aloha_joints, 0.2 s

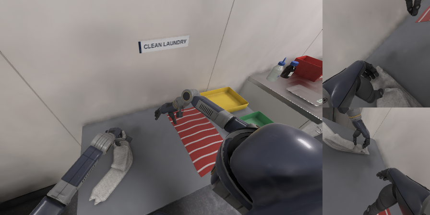R joints 74 58 -83 81 80 -60 -40, 511 -335 107, 0 0 -100, 78 63 0, 96, tips 15 -12 123, 21 106 124, 4 106 125, -12 107 122, -28 104 102. L joints 8 44 -68 66 17 -48 35, 576 -57 39, 9 -5 -99, -90 42 -10, 37, tips 15 -21 124, 21 -73 125, 4 -73 125, -12 -74 122, -28 -76 109. Torso joints 641. Base. Head -32 44. Camera 103 -45 706, 60 -38 -70, -53 -85 0
[0.133, 0.761, -1.195, 1.147, 0.296, -0.844, 0.611, 0.38, 0.015, -0.021, 0.124, 0.021, -0.073, 0.125, 0.004, -0.073, 0.125, -0.012, -0.074, 0.122, -0.028, -0.076, 0.109, 1.287, 1.018, -1.457, 1.410, 1.402, -1.055, -0.700, 1.00, 0.015, -0.012, 0.123, 0.021, 0.106, 0.124, 0.004, 0.106, 0.125, -0.012, 0.107, 0.122, -0.028, 0.104, 0.102, 0.641, 0.000, 0.000, 0.000, -0.563, 0.774]

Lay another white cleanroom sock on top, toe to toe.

[0.095, 0.823, -1.163, 1.133, 0.353, -0.893, 0.589, 0.47, 0.015, -0.017, 0.124, 0.021, -0.076, 0.125, 0.004, -0.076, 0.125, -0.012, -0.077, 0.122, -0.028, -0.079, 0.109, 1.288, 1.018, -1.457, 1.410, 1.403, -1.056, -0.700, 1.00, 0.015, -0.012, 0.123, 0.021, 0.106, 0.124, 0.004, 0.106, 0.125, -0.012, 0.107, 0.122, -0.028, 0.104, 0.103, 0.641, 0.000, 0.000, 0.000, -0.563, 0.774]
